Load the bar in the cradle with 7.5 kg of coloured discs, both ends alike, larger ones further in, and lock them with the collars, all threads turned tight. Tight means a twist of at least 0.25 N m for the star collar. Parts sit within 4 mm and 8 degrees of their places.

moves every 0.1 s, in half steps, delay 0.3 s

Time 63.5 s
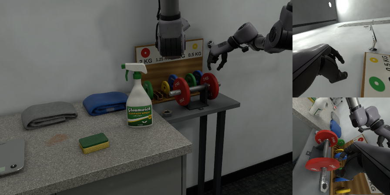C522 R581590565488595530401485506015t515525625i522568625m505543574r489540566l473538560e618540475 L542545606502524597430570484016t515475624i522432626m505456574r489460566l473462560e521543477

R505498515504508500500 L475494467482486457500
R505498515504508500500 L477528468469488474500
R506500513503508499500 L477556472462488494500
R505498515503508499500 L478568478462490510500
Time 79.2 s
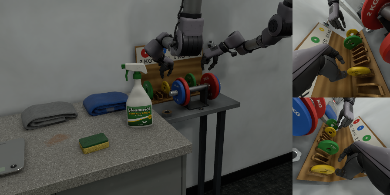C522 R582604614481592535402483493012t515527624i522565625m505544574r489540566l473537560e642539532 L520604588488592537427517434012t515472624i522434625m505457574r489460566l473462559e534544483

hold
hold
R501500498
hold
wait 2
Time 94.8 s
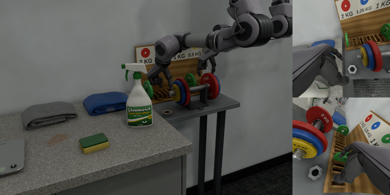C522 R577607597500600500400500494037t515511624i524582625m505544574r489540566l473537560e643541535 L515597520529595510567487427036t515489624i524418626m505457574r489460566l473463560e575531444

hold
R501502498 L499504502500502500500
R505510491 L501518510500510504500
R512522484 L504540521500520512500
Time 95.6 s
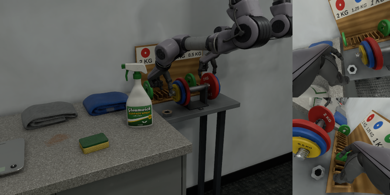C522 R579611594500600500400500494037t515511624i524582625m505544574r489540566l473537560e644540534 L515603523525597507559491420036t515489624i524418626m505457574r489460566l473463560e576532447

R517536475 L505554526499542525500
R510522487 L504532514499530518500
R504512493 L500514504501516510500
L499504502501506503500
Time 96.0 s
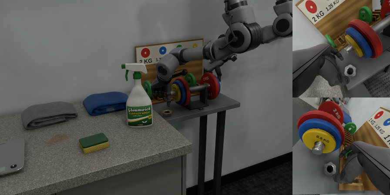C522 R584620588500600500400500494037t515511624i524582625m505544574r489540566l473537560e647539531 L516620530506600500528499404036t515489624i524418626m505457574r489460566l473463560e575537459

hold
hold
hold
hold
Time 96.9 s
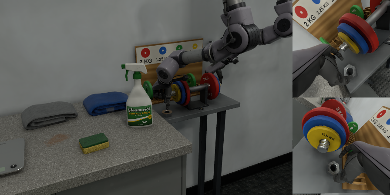C522 R585622587500600500400500494037t515511624i524582625m505544574r489540566l473537560e648539531 L516622531500600500518500402036t515489624i524418626m505457574r489460566l473463560e574538462

R500508500 L499510497500494500500
R500520500 L499520495500488500500
R499530502 L500530496500490500500
R499534502t501502500i500498500 L499536497t500498500i500502500
R499534502t501504500i500496500 L498536499500498500500t500495500i500503500
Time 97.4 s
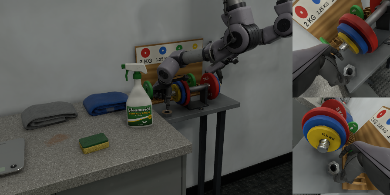C522 R585623587500600500400500494037t515511624i524582625m505544574r489540566l473537560e648539531 L516623531500600500520500402036t515489624i524418626m505457574r489460566l473463560e575538462

R500530500t501511499i499489499m500500498r500500498l500500498 L498528499t500490500i499508500m500500498r500500498l500500498
R500522500t500499500i500499500m500499500r500499500l500501500 L500520500t500499500i500501500m500499500r500499500l500500499
R500514500t499498500i500502500m500500501r500500501 L502514501t500502500r500500501l500500501
Ri500503500m500500501r500500501l500500501 L502508501t500503500m500500501r500500501l500500501
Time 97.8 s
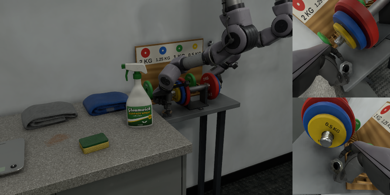C522 R585630587500600500400500493035t515513624i523580625m505544574r489540566l473537560e647540534 L516630530500600500524500403034t515487624i524420626m505457574r489460566l473463560e573539464

R500502500
hold
hold
Rt501504500i500496500 Lt501496500i500504500
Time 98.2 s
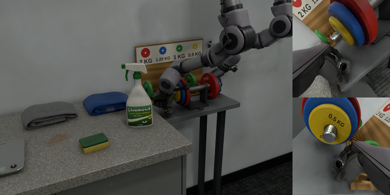C522 R585633587500600500400500494033t515513624i523579625m505543575r489540566l473538560e646541536 L517633530500600500525500403033t515486624i523421626m505456574r489460566l473463560e572540465

Rt500507500i499493500 Lt500493500i499507500
Rt500510500i499490500 Lt500490500i499510500
Rt500507499i499493499 Lt500493499i499507499
Rt502525495i498476494m500500497r500500498l500500498 Lt502475494i498524493m500500497r500500497l500500498
Rt505541486i497461485r500500497 Lt505459486i497539484
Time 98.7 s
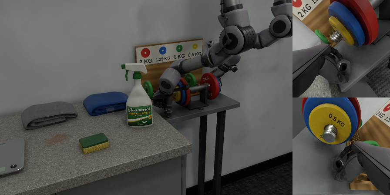C522 R585633587500600500400500494030t515516624i523577626m505544574r489540566l473538560e646541536 L516633530500600500525500403029t515484624i523423626m505457574r489460566l473463560e572540465

R500494500t506546482i496457481m500500497r500500497l500500497 L500494500t506454482i496544480m500500497r500500497l500500497
R500482500t508548481i496455479m500500497r500500497 L498482499t508453481i496545479m500500497r500500497
R500468500t510546481m500500497r500500497l500500498 L500468500t511454481i496545478m500500497r500500497l500500498
R500454500t512545481i496454478m500500497r500500497l500500498 L500454500i496546478m500500497r500500497l500500498
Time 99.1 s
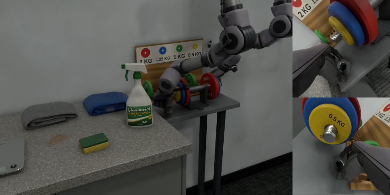C522 R585633587500600500400500494026t511518624i523575625m505544572r489540564l473538558e646541536 L517633530500600500525500403026t511482624i523425625m505457572r489460564l473463558e572540465

R500454500t513545482m500500497r500500497l500500498 L498452503496494495500m500500497r500500497l500500498
R500464500498502499500 L496460507488482486500
R499478502496504500500t513543482i496452477m500500497r500501497l500501498 L494474510476468474500t512457482i496548477m500500497r500499497l500499498
R499490502496504500500 L493484512467458466500
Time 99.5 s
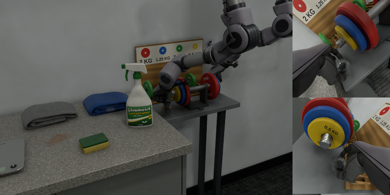C522 R585626587500600500400500493024t509521623i523577625m505544568r489540560l473538555e647540533 L517626530500600500525500403024t510479623i523423625m505456568r489460560l473463555e575539463

R501498503496504500500m500500497l500501498 L490488513464452462500
R499498502494504499500i496452478m500501498r500501499l500501498 L489492510463450460500m500499498r500499499l500499498
R499498502493506500500 L489494510462450459500
R500498500495506501500 L489494510461450460500
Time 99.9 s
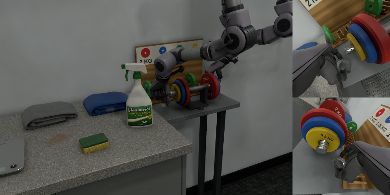C522 R585622587500600498400500496025t512520624i523577625m505544565r488541557l473539553e648539531 L516621532522596484545476414025t512479624i523423625m505456565r488459557l473462553e575540469

R502500501496506500500 L489494510462450459500
R500498500494504499500 L491494507462450459500
R499498502493504500500 L490494506463452460500
R501498503495506501500t511544481r500501500l500501499 L491496507463452460500t511457482r500499500l500499500
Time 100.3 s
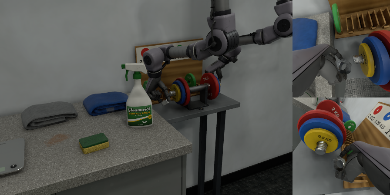C522 R585622587500600493400500500026t513520624i523577625m505545563r488542556l472539551e649539532 L516619533556579475559440446025t512479624i523423625m505455563r488458556l472461551e564543481

R502500501496506500500 L492496505463452460500
R500500500494506499500 L494496503462450459500
R500498500494504499500 L495496501462450459500
R502498501495504501500 L495496501462452461500
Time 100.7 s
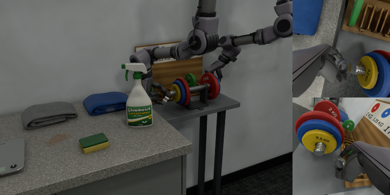C522 R585622587500599489400500504026t514520624i523577625m505545563r488543556l472540551e649539533 L515617535584552483550414485025t513479624i523422625m505455563r488457556l472460551e549544490

R502498501495506501500 L496496500462452461500
R502500501494506499500 L499496502463450460500
R500500500491506499500 L497496501466452464500
R502498501488510500500 L498496499468458467500
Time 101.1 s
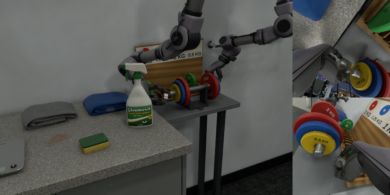C522 R585622587499599485400500507026t515521624i523578625m505545563r488543556l472540550e650540534 L515615536597522506520405524025t515478624i523421625m505455563r488457556l472460551e534541496

R508498502477522500500 L500496500478470475500
R512500503461536500500 L500498500489486487500
R518500501452546499500
R521498501447550499500
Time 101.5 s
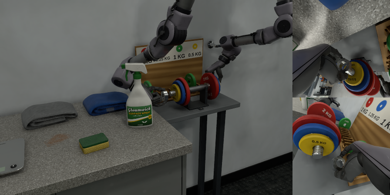C522 R586622587498597477401501514026t515521624i523578625m505545563r488543556l472540550e650540536 L515614537594502535484413547025t515478624i523421625m505455563r488457556l472460551e521537500

R524498495445552498500
R524498495444552500500 L500498500499500502500
R524498491444550500500
R524496491445550498500
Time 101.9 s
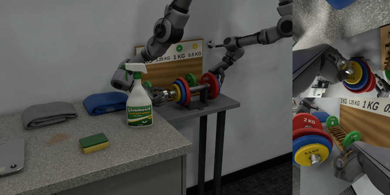C522 R589621586486584447411513544026t515521624i523578625m505545563r488543556l472540550e657540543 L515614537592500539479415549025t516478624i523421625m505455563r488457556l472460551e518535502

R522494487447550499500
R521492484447552499500
R520492482444552500500
R518492481447550499500
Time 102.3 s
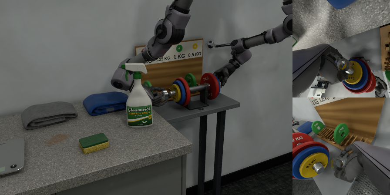C522 R593620583464559428431536563026t515521624i523578625m505545563r488543556l472540550e665538547 L515613537592500539480415549025t516478624i523421625m505455563r488457556l472460551e519536501

R516494477445550498500
R515494474447550499500 L500500500
R514496473446550501500
R512496472447550499500t508542482i496450477
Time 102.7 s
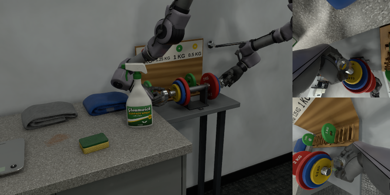C522 R596617579436530429457562565025t515521624i523578625m505545563r488543556l472540550e673535546 L515613537592500539480415549025t516478624i523421625m505455563r488457556l472460551e519536501

R509496473452544499500
R506496478463534499500
R503498488477522500500
hold
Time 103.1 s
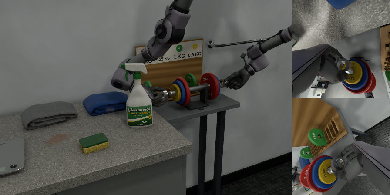C522 R598615574414507450479585548025t515521624i523579625m505545563r488543556l472540550e677531541 L515614537592500539480415549025t516478624i523421625m505455563r488457556l472460551e519536501

R501500498
hold
L500500500
R497500498 L503500502
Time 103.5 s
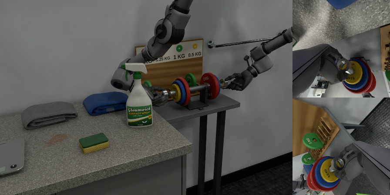C522 R598615572408500462484591538025t515522624i523579625m505545563r488543556l472540550e679529537 L515614537592500539480415549025t516478624i523421625m505455563r488457556l472460551e519536501

R491498495 L510498503501500498500
R485496491 L518496506
R479496488 L523496509503498499500
R479498488 L523496509503498499500
R482498492 L519498507
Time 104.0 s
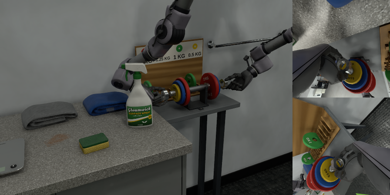C522 R598615571408500461484591538025t515522624i523579625m505545563r488543556l472540550e678530536 L516613538592500539479415549025t516478624i523421625m505455563r488457556l472460551e520536501

R487498495 L513500505
R488498497 L509500505
R492500498489500496500 L506500501506500501500
R494498499470500487500 L506500501519500507500
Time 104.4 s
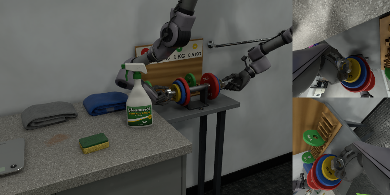C522 R593614569408500461484591538025t515522624i523579625m505545563r488543556l472540550e675530533 L520613539592499539479415548025t516478624i523421625m505455563r488457556l472460551e525539498

R494496499457500482500 L506500501528500512500
R494496499451500480500 L506500501532500512500
R494498499449500479500 L506500501532500512500
R494498499449500479500 L506502501532500512500t506458483i496551478
